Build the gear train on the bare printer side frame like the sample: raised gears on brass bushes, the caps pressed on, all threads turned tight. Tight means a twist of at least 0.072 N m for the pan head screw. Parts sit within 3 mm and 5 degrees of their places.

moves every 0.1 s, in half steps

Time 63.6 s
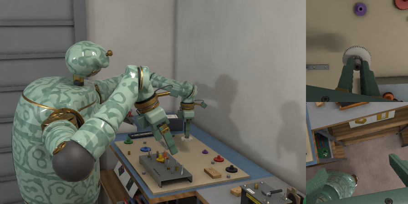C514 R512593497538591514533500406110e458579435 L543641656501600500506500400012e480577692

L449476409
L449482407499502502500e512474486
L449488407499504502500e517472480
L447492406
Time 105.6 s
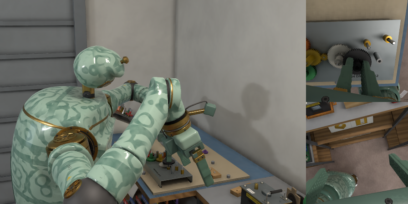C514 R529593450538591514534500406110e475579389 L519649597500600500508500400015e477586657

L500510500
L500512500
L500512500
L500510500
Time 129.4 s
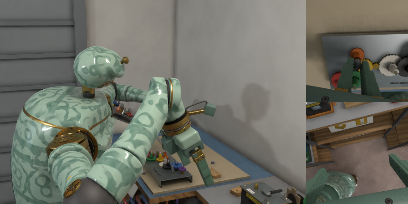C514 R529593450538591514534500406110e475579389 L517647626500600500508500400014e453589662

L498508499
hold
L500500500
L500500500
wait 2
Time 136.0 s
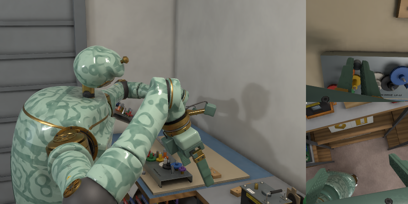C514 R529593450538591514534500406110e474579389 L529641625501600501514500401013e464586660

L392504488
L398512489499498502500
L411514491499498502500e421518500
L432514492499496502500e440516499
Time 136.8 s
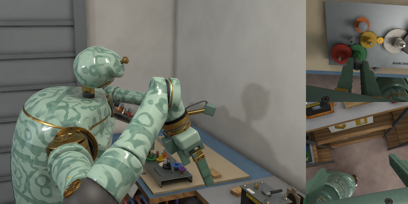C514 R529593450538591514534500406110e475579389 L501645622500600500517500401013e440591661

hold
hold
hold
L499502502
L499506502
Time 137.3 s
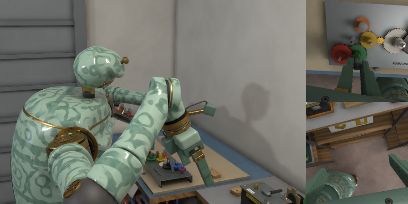C514 R529593450538591514534500406110e475579389 L502645622500600500517500401013e440591661

L497510501
L498510499
L500510500
L500510500
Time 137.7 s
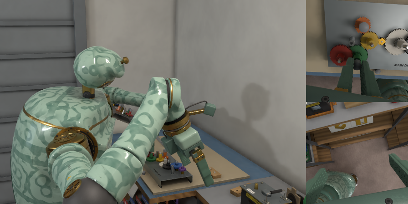C514 R529593450538591514534500406110e475579389 L501648622500600500517500401013e440591661

L500508500
L500504500
hold
hold
L498506499
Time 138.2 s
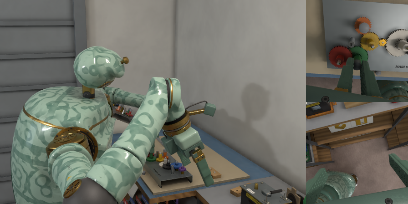C514 R529593450538591514534500406110e475579389 L502649622500600500517500401013e440591661

L498514499
L497518501
L497524501
hold
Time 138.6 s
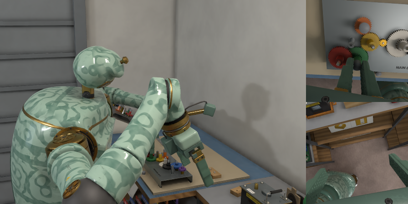C514 R529593450538591514534500406110e475579389 L501650622501600500517500402014e440591661

hold
hold
L497506501
L497498501499500502510
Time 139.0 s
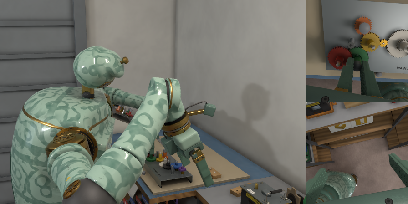C514 R529594450538591514534500406110e475579389 L501650622501600500517500401013e440591661

L497498501499500502507
L498498499
hold
L500496500
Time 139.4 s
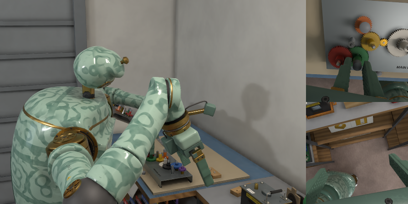C514 R529593450538591514534500406110e475579389 L501650622500600500517500402020e440591661

L500484500
L500470504
L496470525e480508499
L493478553500500500504e462514494
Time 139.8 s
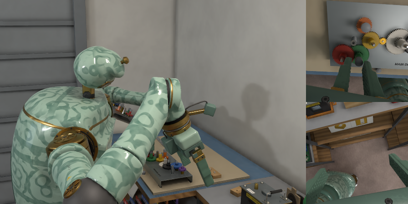C514 R529593450538591514534500406110e475579389 L501645624500600500517500401020e438591661

L491484580e449514490
L488486599e446512488
L487490605e456514489
L488496608e467514490
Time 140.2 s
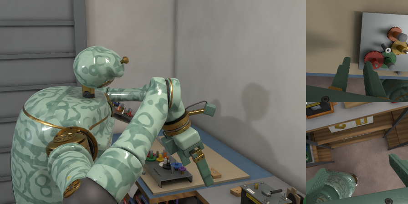C514 R529593450538591514534500406110e475579389 L499642644500600499517499401024e428594658

L488502608e477512493
L488506608e487512495
L488510608e494510499
L488514608e504512497
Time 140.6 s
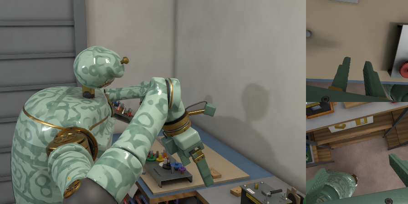C514 R529593450538591514534500406110e475579389 L496643664500600499517499401024e424597657

L489522606e509514500
L489532602e519516503
L491540589
L492544572
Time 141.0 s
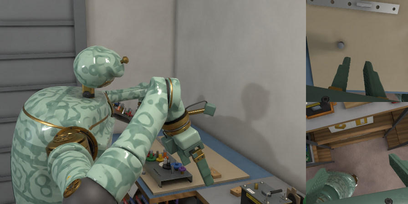C514 R529593450538591514534500406110e474579389 L493650688500600498517498401024e428600658

L496542552
L498532530
L499518515
hold
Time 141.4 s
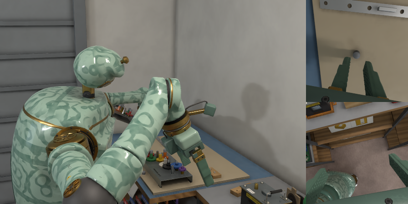C514 R529593450538591514534500406110e475579389 L492657696500600499517499401024e430600658

hold
L500500500
L500502500
L502516501e503508499
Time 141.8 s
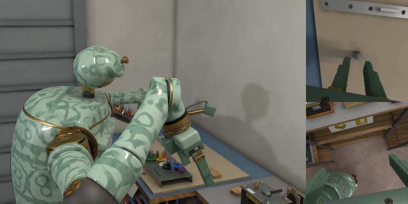C514 R529593450538591514534500406110e475579389 L492658696500600500517500401024e430601658

L504532500e507514499
L504538500
L502536501
L499522502
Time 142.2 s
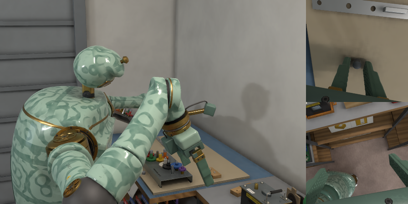C514 R529593450538591514534500406110e474579389 L493665696500600500517500401024e432602658

L500506500
hold
L498498499500500500475
hold
L500500500
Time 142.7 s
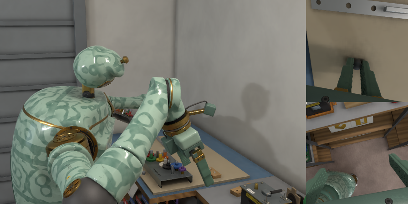C514 R529593450538591514534500406110e474579389 L493665696500600500517500401014e432603658

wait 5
L501500498
hold
hold
hold
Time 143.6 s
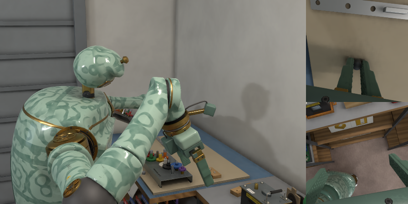C514 R529593450538591514534500406110e474579389 L493666696500600500517500401014e432602658

L500486500
L499472497
L499458488500498500500
L501448476500496500500
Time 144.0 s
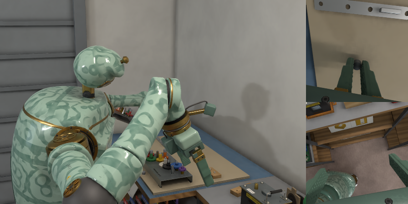C514 R529593450538591514534500406110e474579389 L493660695500600500518500402014e431601658

L503440454500496500500e479492496
L503436432500494500500e478494495
L504444417499492502500e478490495
L506456409499492502500e483484498
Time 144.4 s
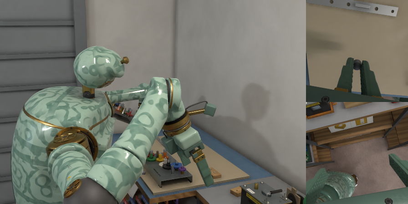C514 R529593450538591514534500406110e475579389 L494648682500600501522501402014e426599657

L507470403497494501500e489486499
L507478398497494501500e490486502
L507484398497494501500e498482499
L507492398498492499500e505484503
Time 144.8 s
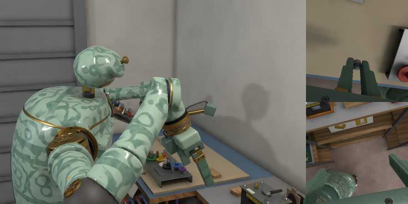C514 R529593450538591514534500406110e475579389 L496642661500600501527501404014e424596657

L508498396498492499500e513488505
L508504396497494501500e521488508
L508508405497494501500e529490510
L506510418498494499500
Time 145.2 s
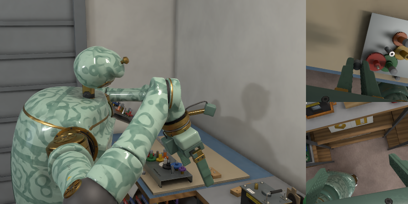C514 R529593450538591514534500406110e475579389 L498643640500600501532501405014e428593658

L503510437498496499500
L502510456
L501506476
hold
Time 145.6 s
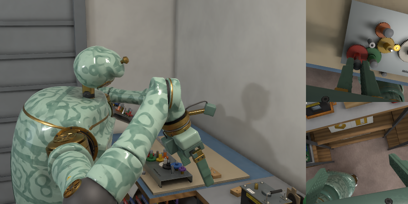C514 R529593450538591514534500406110e475579389 L499645630500600500533500406014e433592660

hold
hold
L500502500500498500500
L502506501
L499510502
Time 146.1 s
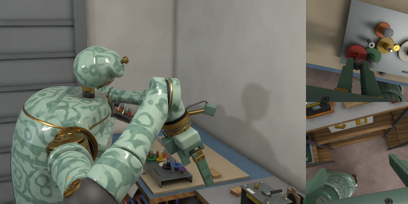C514 R529593450538591514534500406110e475579389 L499646630500600500534500406014e433592660

L499512502
L500512500
L500510500
L498506499
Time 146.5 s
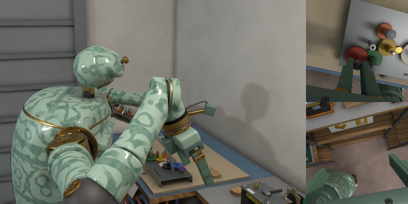C514 R529593450538591514534500406110e475579389 L499648630500600500534500406014e433592660

hold
L500500500
hold
L500500500
hold
L498502499
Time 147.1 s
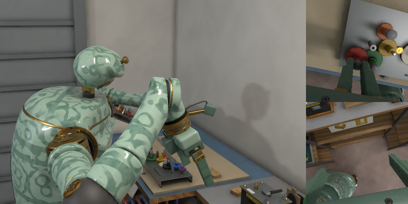C514 R529593450538591514534500406110e475579389 L499649630500600500534500406014e433592660

L498508499
L500512500
L500518500
L500524500e499510502
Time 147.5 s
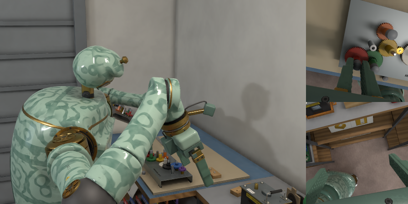C514 R529593450538591514534500406110e475579389 L499649630501600501534500406014e433592660

hold
L497518501
hold
hold
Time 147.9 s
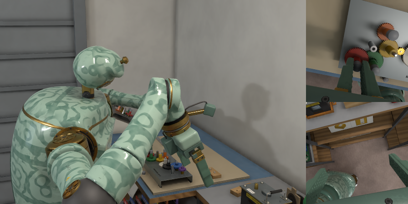C514 R529593450538591514534500406110e475579389 L499650630501600501534500406014e432593660

L500508500
L500502500499500502510
L500500500499500502507
hold
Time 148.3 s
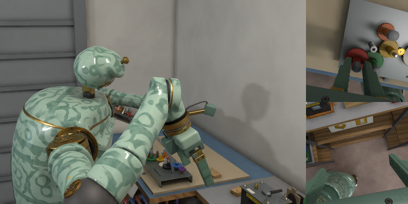C514 R529593450538591514534500406110e475579389 L499650630500600500534500406021e433593660

hold
L498496499
L500480500
L499466502
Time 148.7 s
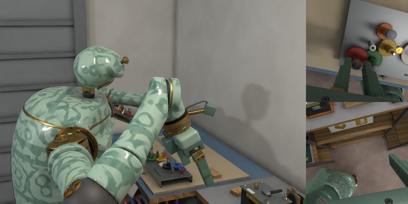C514 R529593450538591514534500406110e475579389 L499648630500600500534500406021e433592660

L497474501
L498490499
L500498500
hold
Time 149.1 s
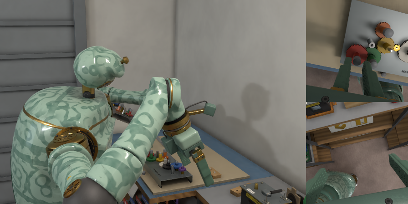C514 R529593450538591514534500406110e475579389 L499645630500600500534500406021e433592660

L500498500500500500479
hold
L500500500
hold
hold
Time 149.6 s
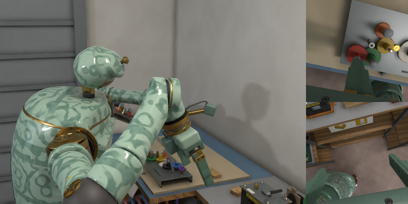C514 R529593450538591514534500406110e475579389 L499645630500600500534500406000e433592660

L498508499
L498514499
L500518500
L499520502
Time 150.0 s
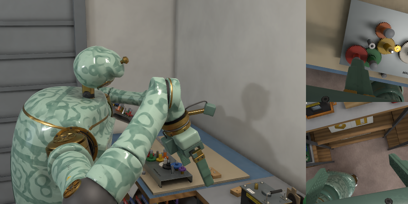C514 R529593450538591514534500406110e475579389 L499647630500600500534500406000e433592660

L499526502
L499532502
hold
L499528502
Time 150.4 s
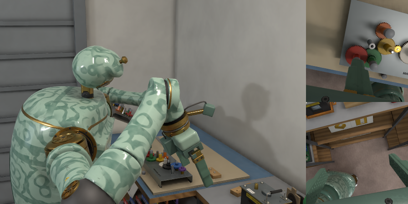C514 R529593450539591514534500406110e475579389 L499647630501600501534501406000e433592660

L499514502e497510501
L499500502497500501500
L499496502
hold
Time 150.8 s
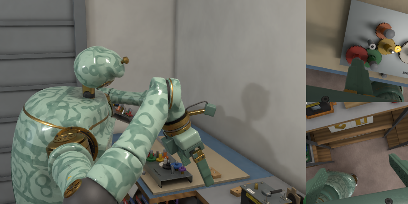C514 R529593450538591514534500406110e475579389 L499647630500600500534500406000e432593660

hold
hold
L516490486500522500500
L534482468500548500524
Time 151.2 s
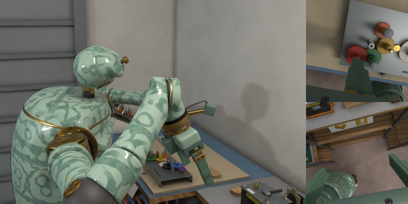C514 R529593450538591514534500406110e475579389 L500646629500600500528500404000e434592660

L545478447500570500500
L545478429500584500500
L540482417500590500500
L534486412500590500500
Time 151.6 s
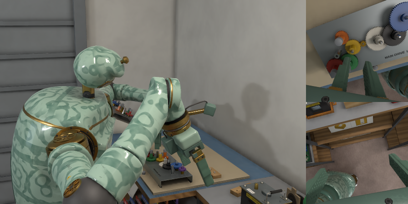C514 R529593450538591514534500406110e475579389 L509641615500600500470500405024e454588662

L527492411501590498500
L524494409501592498500e604474476
L519498409498590499500
L517500410498588499500
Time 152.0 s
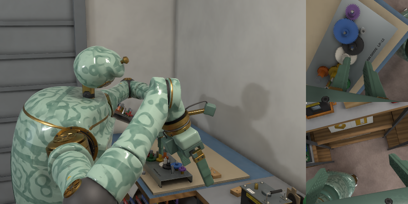C514 R529593450538591514534500406110e475579389 L515640596500600501417500444024e476583657

L511506407500590500500
L507510407500590500500
L505514406500590500500
L500518408498590499500
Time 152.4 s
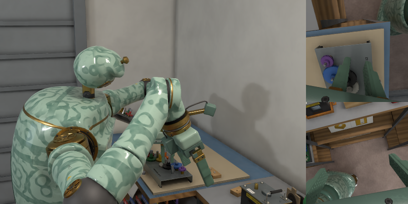C514 R529593450538591514534500406110e475579389 L517642576500600501400500508024e498582645

L494526410497590501500
L489532416498588499500
L483536427500582500500
L478538442500572500500
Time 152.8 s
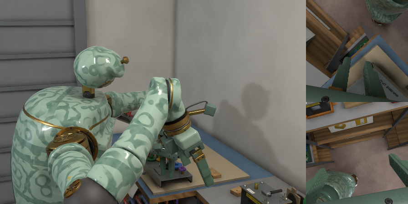C514 R529593450538591514534500406110e475579389 L515649557500600501426499567024e513589630

L480534461498556499500
L483526476498538499500
L490514488498520499500
hold
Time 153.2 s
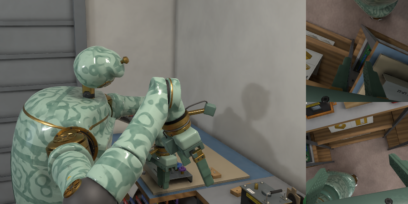C514 R529593450538591514534500406110e475579389 L512655551500600500450500587024e517595623

hold
hold
B499502500
B497509500
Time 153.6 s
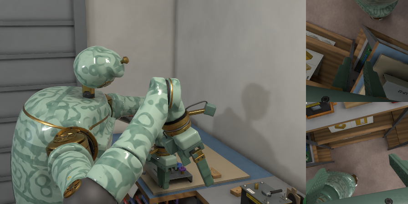C514 R529593450538591514534500406110e474579389 L512655551500600500450500587024e517595624

B493518500
L497500505 B490528500
B487535501
B484542501
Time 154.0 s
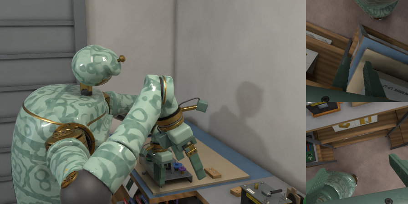C514 R525593461538591514534501406110e471579400 L508655562500600500450500587024e512595635

B483546501
B482549500
B482549500
B482547501
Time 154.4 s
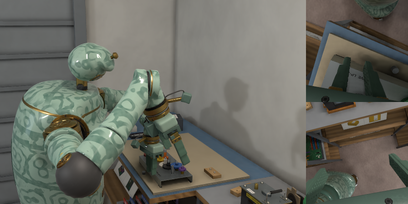C514 R518593482538591514534500406110e463579421 L500655583500600500450500587024e505595656

B484544501
B486538501
B488531500
B491523500
